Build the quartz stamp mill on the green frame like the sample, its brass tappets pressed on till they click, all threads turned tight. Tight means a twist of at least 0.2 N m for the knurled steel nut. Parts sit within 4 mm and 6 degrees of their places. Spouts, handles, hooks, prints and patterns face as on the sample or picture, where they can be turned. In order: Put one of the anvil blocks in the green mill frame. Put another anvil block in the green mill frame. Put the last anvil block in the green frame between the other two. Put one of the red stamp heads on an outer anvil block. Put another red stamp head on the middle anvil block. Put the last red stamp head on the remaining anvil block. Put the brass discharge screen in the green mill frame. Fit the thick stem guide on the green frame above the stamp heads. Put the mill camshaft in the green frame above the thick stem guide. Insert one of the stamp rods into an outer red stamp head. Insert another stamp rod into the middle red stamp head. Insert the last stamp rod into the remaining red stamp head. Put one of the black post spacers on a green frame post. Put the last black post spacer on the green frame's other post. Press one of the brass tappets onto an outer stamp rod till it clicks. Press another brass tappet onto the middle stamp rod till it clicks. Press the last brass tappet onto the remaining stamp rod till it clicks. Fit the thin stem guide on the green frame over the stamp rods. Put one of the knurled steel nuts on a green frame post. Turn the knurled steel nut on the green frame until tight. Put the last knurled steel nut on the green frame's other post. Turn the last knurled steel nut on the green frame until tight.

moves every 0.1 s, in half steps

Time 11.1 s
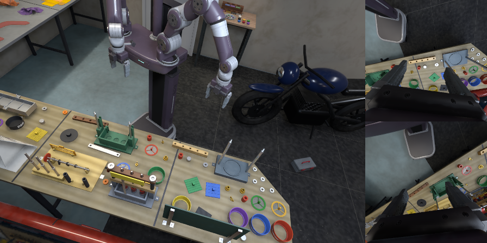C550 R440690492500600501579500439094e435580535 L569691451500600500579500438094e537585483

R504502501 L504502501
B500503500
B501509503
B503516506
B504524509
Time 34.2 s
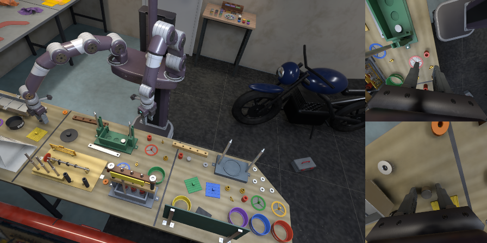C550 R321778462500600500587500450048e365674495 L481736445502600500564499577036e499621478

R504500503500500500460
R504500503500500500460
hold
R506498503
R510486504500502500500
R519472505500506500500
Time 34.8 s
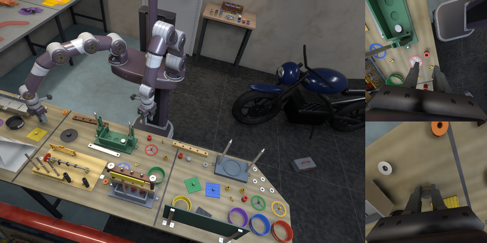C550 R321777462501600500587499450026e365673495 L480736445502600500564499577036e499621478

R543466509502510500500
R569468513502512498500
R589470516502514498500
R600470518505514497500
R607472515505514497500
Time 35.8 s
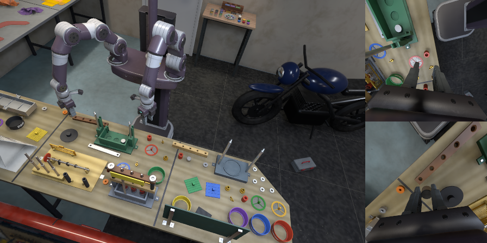C550 R369762469504600504571500429026e388642492 L481736445502600500564499577036e499621478

R609480503503516496500
R609482501503516496500
R610484495500518498500
R609484489500522498500
R608486483500524498500
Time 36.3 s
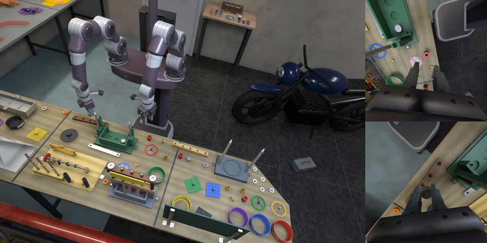C550 R398757468505600504558500418026e406634489 L481736445502600500564499577036e499621478

R607488474498524500500
R607492466498528500500
R600496459498530500500
R589502447498532502500
R579510438497534504500
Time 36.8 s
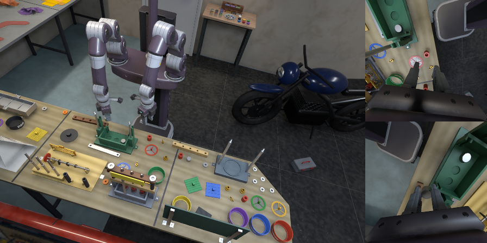C550 R424756459504600502534500406026e425634485 L481736445502600500564499577036e499621478

R553522433497536504500
R525532431497534504500
R499544431497530504500 L502502500
R482552436498526502500
R479548456498516502500
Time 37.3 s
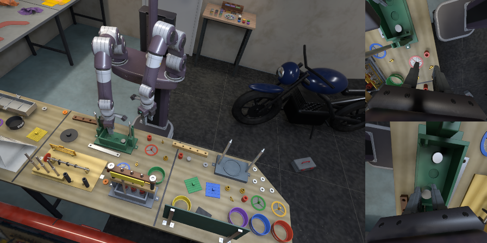C550 R429765441501600501504501400026e429647475 L481736445502600500564499577036e499621478

R485536477498508502500
R493518491
R500506498
hold
hold
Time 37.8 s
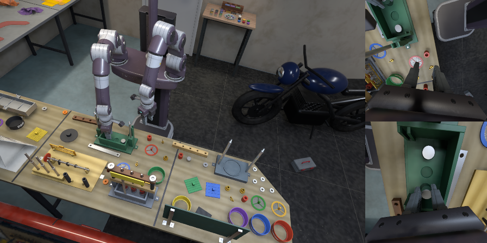C550 R427770438500600500501500400026e428652472 L481736445502600500564499577036e499621478

R502500498
hold
R502500498
R502500498
R502502498
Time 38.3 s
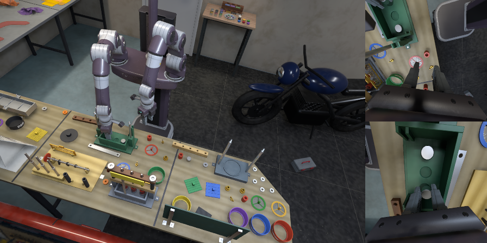C550 R426770438500600500501500400026e428652472 L481736445502600500564499577036e499621478

hold
hold
hold
R505506507
R506512511502502500500
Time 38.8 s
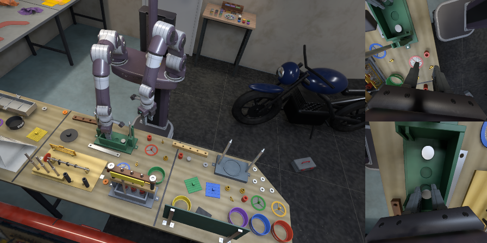C550 R427771438500600500501500400026e428653472 L481736445502600500564499577036e499621478

R504514511
R503514505
R504514503
R502512500
R502508500
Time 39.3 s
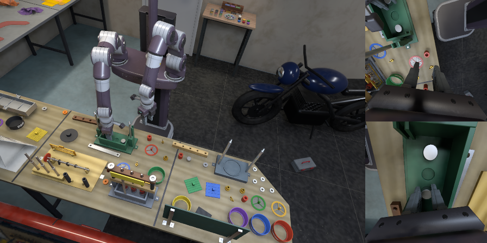C550 R427775439500600501500501400026e428656471 L481736445502600500564499577036e499621478

hold
hold
R504504503500500502510 L522510491502498500500
R504500503500500502509 L541518482500494500500
R504484503 L561526473500490500500
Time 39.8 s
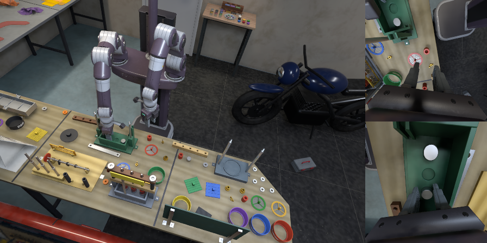C550 R427774439499600500500501400035e429656471 L486739442502600500561499579036e501622476

R505468507 L574532465500488500500
R513460522502500502500e486482510 L581536460498486500500e525520457
R520456540501500504500e505448521 L585538461496484497500e508510477
R517446557499500506500 L587538459496482497500
R505438572 L587540459498478498512
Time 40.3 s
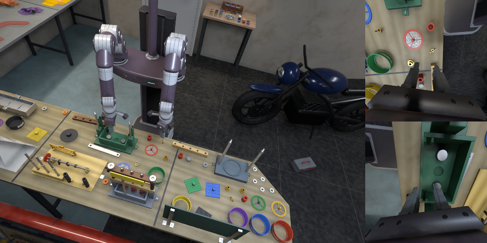C550 R430761449496600500500500400035e432643477 L508749431502600500548499587036e512630465

R482436576502500502500 L587542459498476498500
R460442575 L584542459498474498500
R444450572502500498500 L584542457498474500500
R434458571 L585544459498474500500
R428462570503500496500 L585546459498470502500
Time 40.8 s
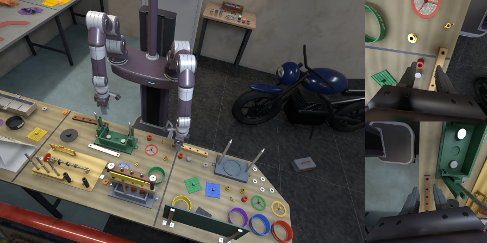C550 R415746469498600500501500400035e423625492 L531760420502600501526499597048e526643455

R425466567 L581546460500470502500
R427472563502500498500 L572546465500470502500
R436478557502500498500 L557542473498472502500
R448482544 L537534482498478500500
R465488531500500500500 L520522491498486498500
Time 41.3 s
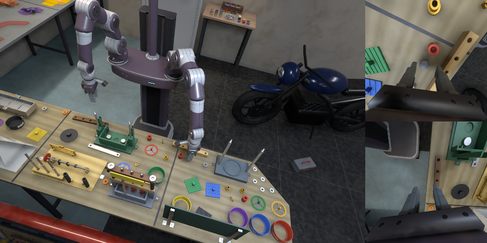C550 R398739483502600500501500400035e411617506 L545770413499600501501499600048e538657449

R485496516 L507510497498492500500
hold
R502500500 L504504499
hold
L502504500
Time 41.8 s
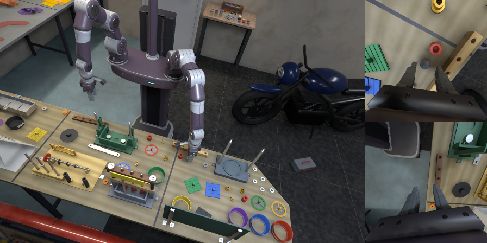C550 R397739484502600500501500400035e410616507 L546771412499600500499500600048e538658449

L503514496500502498500
L503524494
L503526494
L503522496
L502516500
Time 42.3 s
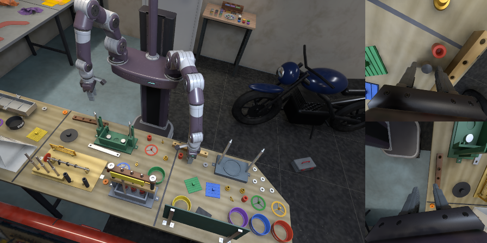C550 R397739484502600500501500400035e410616507 L546776411500600501500499600048e538662448

L502512502
L502508500
hold
hold
L502502500500500500460
L502502500500500500460
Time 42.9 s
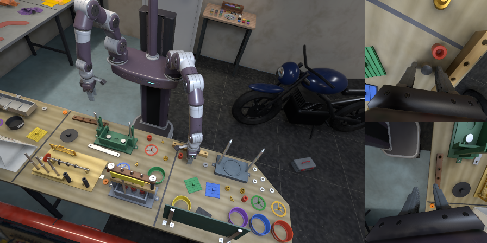C550 R397739484502600500501500400035e410616507 L546777411501600501500499600046e538664447

L504502501500500502460
L504502501500500502490
L502498500500500500490
L498478500500500500490
L492456499
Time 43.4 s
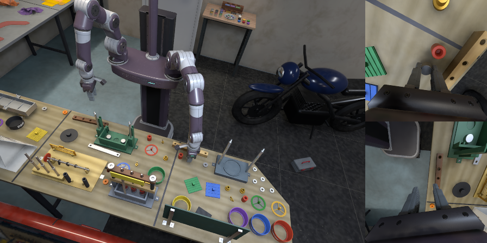C550 R397739484501600500501500400035e410616507 L545775411500600500500500600027e538662448

L470438497
L446428496500498502500
L426432494
L414442492502498502500
L408450494502498502500
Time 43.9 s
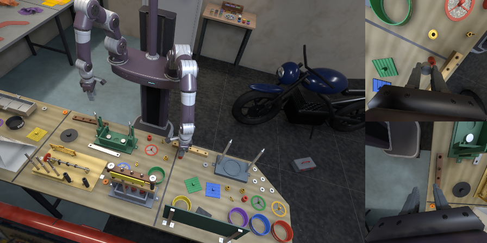C550 R396739484501600500501500400035e410616507 L529757410500600500499500600027e527646451

L404456495499498504500
L401460497499498504500
L397462496
L397466498502496502500
L397470500
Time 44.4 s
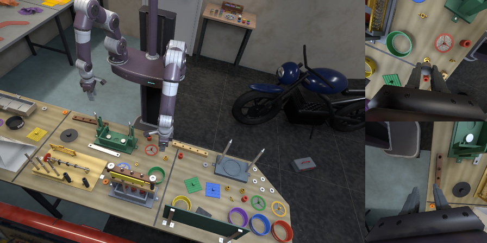C550 R397739484501600500501500400035e410616507 L501746409499600500496500600027e511639455

L394472502500498502500
L396474504
L396476508500498502500
L395480514500498500500
L395484522
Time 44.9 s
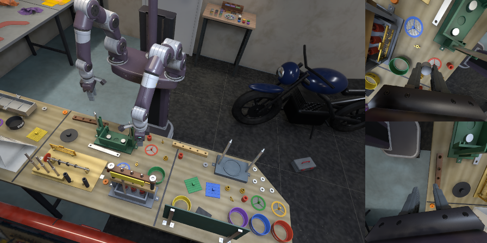C550 R397739484501600500501500400035e410616507 L471739411499600500495500600027e495637459

L396490528500500498500
L402504541501502496500
L411518551501502496500
L422536559500504498500
L433554564
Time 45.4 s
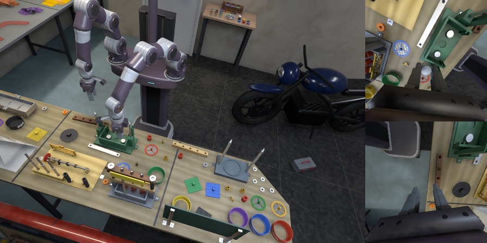C550 R396739484501600500501500400035e410616507 L445742423503600501497500600027e479641465

L448570561499504504500
L461584557499504504500
L475590545499504504500
L487590530
L495572517501502504500
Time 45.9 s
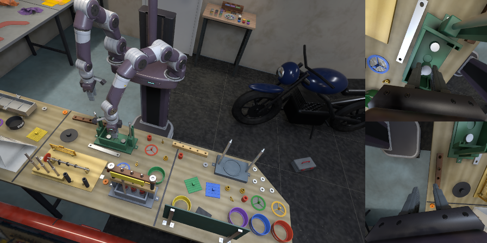C550 R396739484501600500501500400035e410616507 L435763436502600500500500600027e469653467

L501550508
L504524503
L504508503
hold
hold
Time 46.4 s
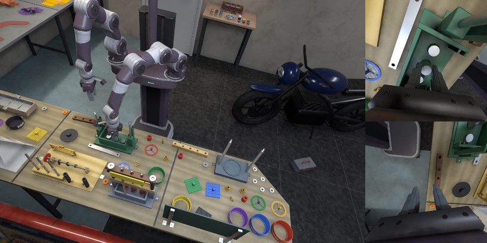C550 R397739484502600500501500400035e410616507 L435770437500600501500499600027e467658466

L502508500500500498500
L502518500
L502520500
L502516500
L504510503
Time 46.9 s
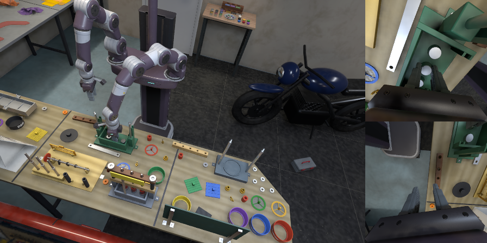C550 R396739484502600500501500400035e410616507 L434774436501600501500499600027e466662465

hold
hold
L502502502500500500510
L502502502500500500508
hold
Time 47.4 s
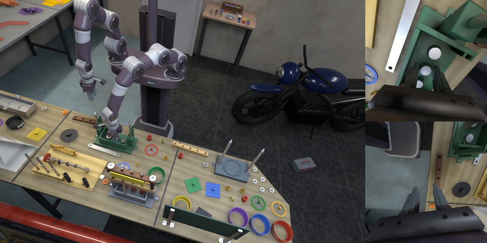C550 R397739484502600500501500400035e410616507 L434774436502600501500499600035e466662465

L504500501
L504492501
L506476503
L513468510500500502500
L523468520499502504500
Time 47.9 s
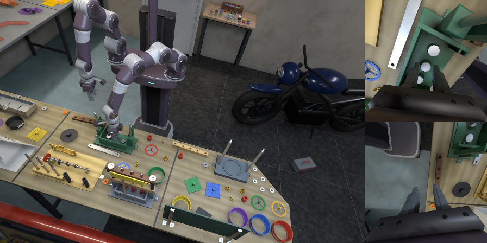C550 R396739484502600500501500400035e410616507 L435770437501600500500500600035e468658466

L537464532501502506500
L552456541501504508500
L561450548501506508500
L567448551500508510500
L569448549502510511500
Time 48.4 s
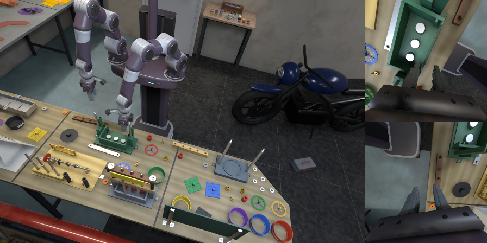C550 R397739484502600500501500400035e410616507 L449757448493600500505501600035e478639472

L573450548504512511500
Re486504502 L578456545504514513500e554446529
L583462539504520515500
L584474530506526515500
L580490517506528515500
